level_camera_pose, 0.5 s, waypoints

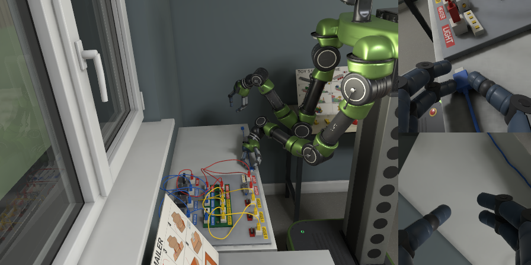R 145 675 1682, -30 93 19, 70 35 -62, 30, tips 0 -24 146, 12 22 146, -12 23 147. L 181 860 1361, -13 49 -86, -88 34 33, 14, tips 0 12 145, 12 -23 146, -12 -15 144. Base. Camera 877, -3 44 90, 100 8 0
R536669671470593519570535438030t500500500i500500500m500500500 L545715590487549414412534533014t500500500i500500500m500500500 B500500500

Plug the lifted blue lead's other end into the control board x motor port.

R538674672481593530584531456030m500501500 L544708587492564424404516523000t500483492m500524488
